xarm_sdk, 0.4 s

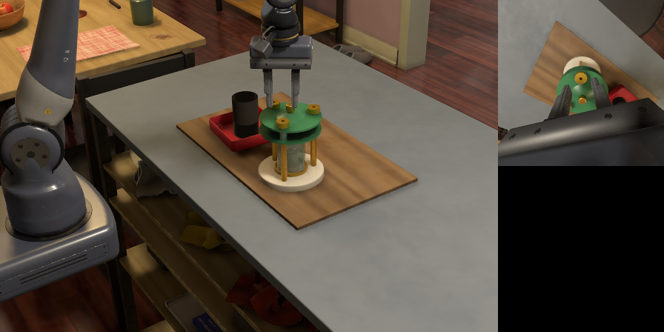R 496 -163 205, 0 0 -100, -77 63 0, 36. Base. Camera -214 -1224 842, 44 73 -52, 85 -53 -4
arm.set_servo_cartesian([496.1, -162.7, 204.7, -179.9, -0.2, -129.3])
arm.set_gripper_position(280)
base.move(0.0, 0.0, 0.0)

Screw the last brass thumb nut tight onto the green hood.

arm.set_servo_cartesian([490.5, -148.8, 232.2, -180.0, -0.3, -119.8])
arm.set_gripper_position(600)
base.move(-0.1, 0.0, 0.0)
